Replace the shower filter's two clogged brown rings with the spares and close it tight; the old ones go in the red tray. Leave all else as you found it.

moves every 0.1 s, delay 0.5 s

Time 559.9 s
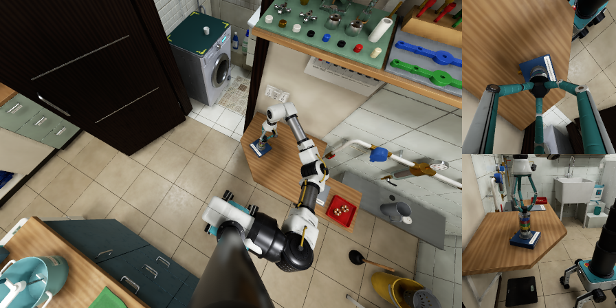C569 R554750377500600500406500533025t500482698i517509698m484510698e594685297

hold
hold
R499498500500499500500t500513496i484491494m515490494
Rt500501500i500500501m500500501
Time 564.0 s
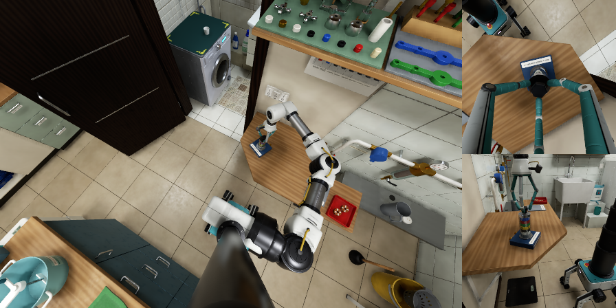C569 R554750377500600500510500600042t500472699i524514700m476513699e598671300

R498499499500503500500
R498499499500510500500t500504500i496498500m504498500
R499499499500521500500t500504500i497498500m503498500
R499499499500539500500t500506499i492495498m508496498e498506501
R499499499500556500500t500522492i472483488m528484488
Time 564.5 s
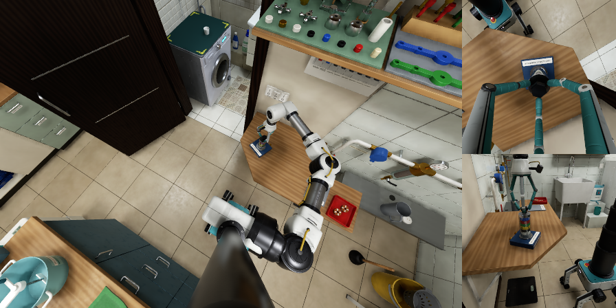C569 R554750377500600500503500600042t500472699i524514700m477513699e598671300

R498499500500568500500t500534485i456475476m543475477
R498498500500574500500t500531487i458478478m539475479
R499498500500576499500t500527489i461480480m535476481
R499498500500577500500t500526490i462481481m534476482
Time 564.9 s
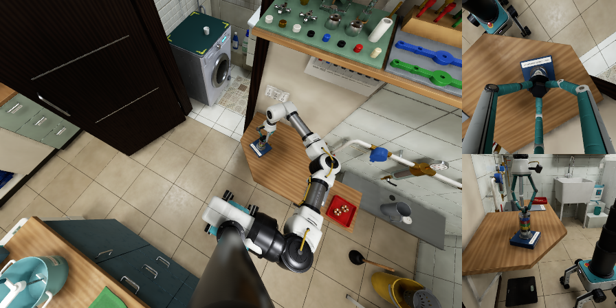C569 R554750377500600500516500599030t500478699i519511700m481511699e598671300

R499498500500577500500i462481482m534477483
R499498500500578500500t500523492i466484485m530479485
R499498500500578500500t500517494i472488489m524483489e498509499
R499498500500577500500
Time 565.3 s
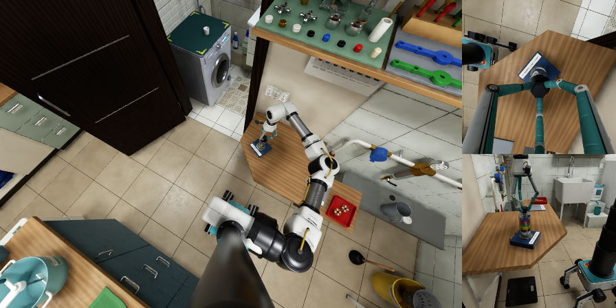C569 R554750377500600500577500564025t500482697i517508699m485511698e597673299

R499498499500577500500i473487489
R498498499500577499500t500519494i471486488m526482488
R498498499500577499500t500521493i470486487m528482487
R498498499500577499500
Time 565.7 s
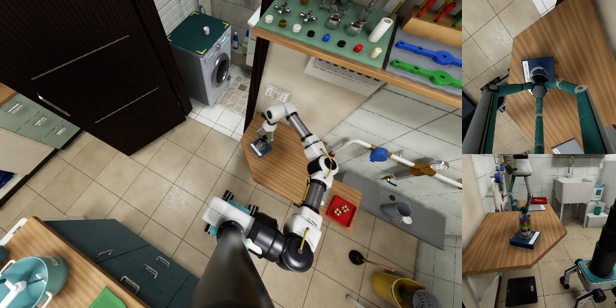C569 R554750377500600500599500486025t500481698i517509699m484510698e597674299

R498498499501577500500
R498498499501577500500t500520493
R499498500501577500500e497511498
R498498500500578500500
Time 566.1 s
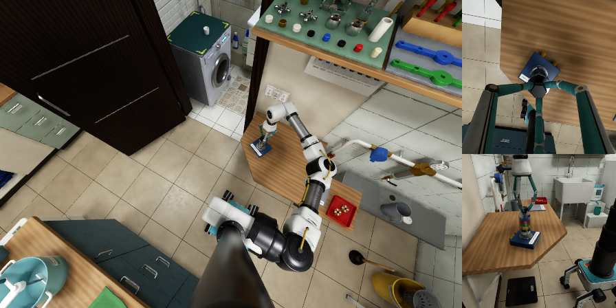C569 R554750377500600500556500417025t500481698i516509699m483510698e597676299

R498498500500578500500
R498498500500577500500t500521493i468485486m529480486
R499498500500577500500
R499498500500577500500t500525491i464483483m533478483
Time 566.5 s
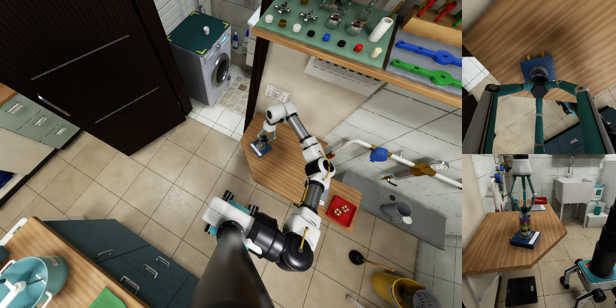C569 R554750377500600500477500403025t500481698i516509699m484510698e596678298

R499498500500577500500t500523492i465484484m531479485
R498498500500577499500t500524492i464484484m532478484
R499498500500577499500t500527490i461482481m535476481e493512499
R499498500500574499500t500528489i459481479m537475480
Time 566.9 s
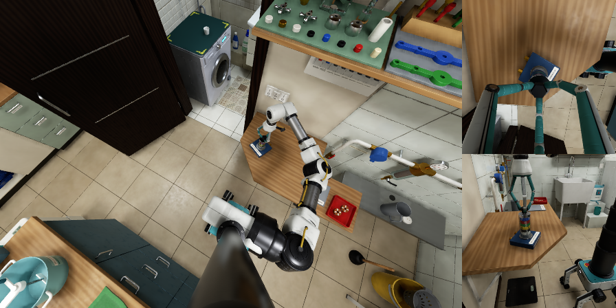C569 R554751377500600500412500452025t500481698i516509699m484510698e595682298

R499498500500554500500t500525491i463483483m533478483
R499498500500532500500t500526490i462482481m535477482
Rt500528489i460481480m537476480
hold
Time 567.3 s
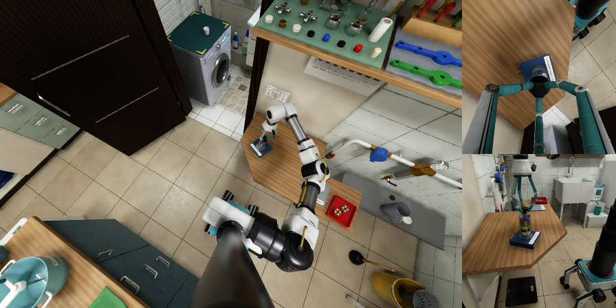C569 R554751377500600500405500532025t500481698i516509699m484510698e594685298

Rt500529489i459481479m537475480
hold
Rt500515495i478490492m520487492
R499498500500498499500t500500499i500500501m501500500
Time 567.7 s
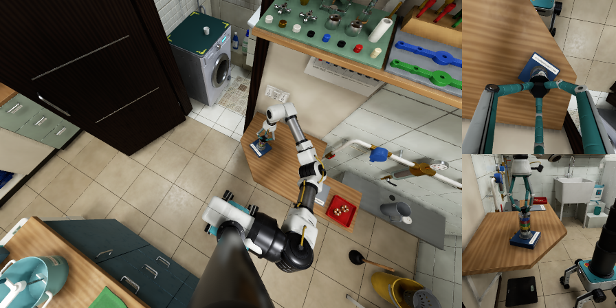C569 R554751377500600500438500578025t500481698i516509698m484510698e592688297

Rt500499500i501500500m499500500
Rt500499500i501501500m499501500
R499499499500488500500t500499500i501501499m499501500
R499499499500468500500t500498500m498501500
R499499499500448500500t500497500i502502500m497501500
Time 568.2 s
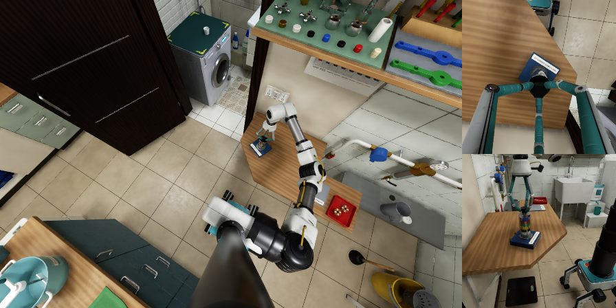C569 R554751377500600500439500580025t500481698i516509699m484510698e592689297

R498499499500435500500i502501500
R498499499500430500500t500501500
R499499499500429500500
R499499499500428500500t500500501i502501500m498501500
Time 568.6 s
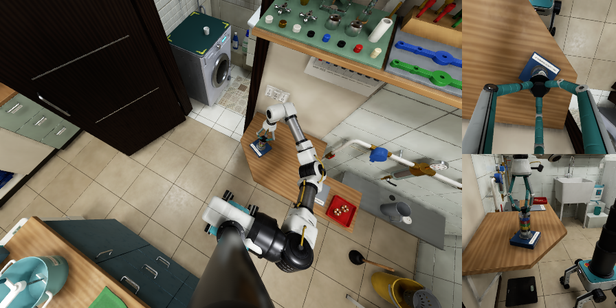C569 R554751377500600500437500577030t500478698i519511699m482511699e592688297

R499498499500428500500t500497501m498502500
R498499500500428500500t500496501m498502500
R498499500500428500500i501501501
R498499500500428500500
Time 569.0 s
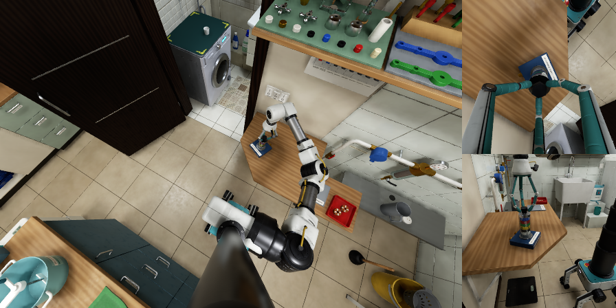C569 R554750377500600500404500527036t500476698i521512699m479512699e594685298

R499499499500428500500t500499500i501501500m499500500
R499499499500429500500e502494501
R499499499500429499500
R499499500500429500500
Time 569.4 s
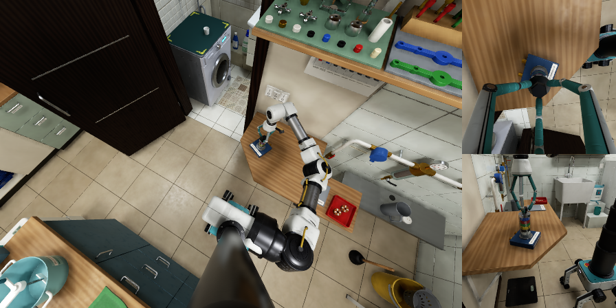C569 R554751377500600500412500452040t500474699i523513699m477514699e595682298

R499499499500428500500
R499499499500428500500
R499499499500428500500
R498498500500428500500
